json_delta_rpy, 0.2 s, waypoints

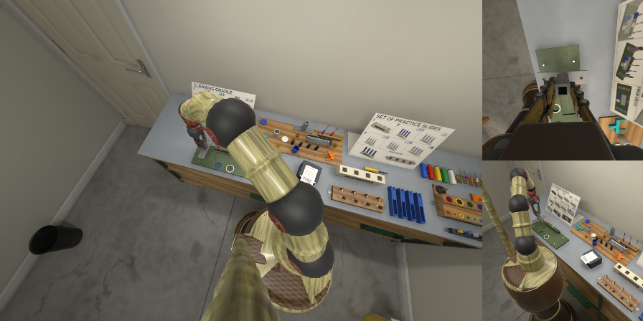R 407 572 179, 0 -2 -100, 100 -4 0, 29. Base. Camera 32 219 1014, 37 12 -92, 31 -95 0

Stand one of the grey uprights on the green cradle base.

{"arm": {"position": {"x": -14.3, "y": 29.7, "z": -24.5}, "rotation": {"roll": 0.9, "pitch": 0.3, "yaw": 4.5}, "grip": 0.16}, "base": {"forward": 0.0, "left": -0.1, "turn_left": 0.0}}
